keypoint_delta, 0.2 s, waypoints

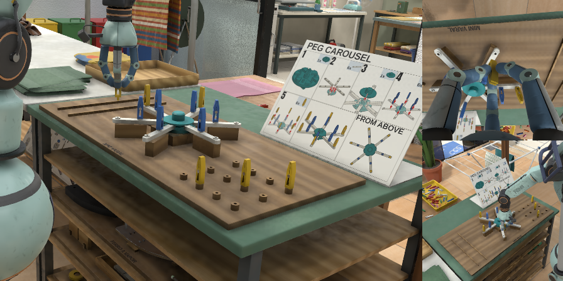R -205 305 1282, 1 100 0, -10 0 100, 11, tips 0 -11 146, 13 7 147, -12 6 147. Base. Camera 1302, 3 32 95, 100 -8 0

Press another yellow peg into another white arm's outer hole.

R497529503497500513499499492t500507497i484496493m516495492 B500500500
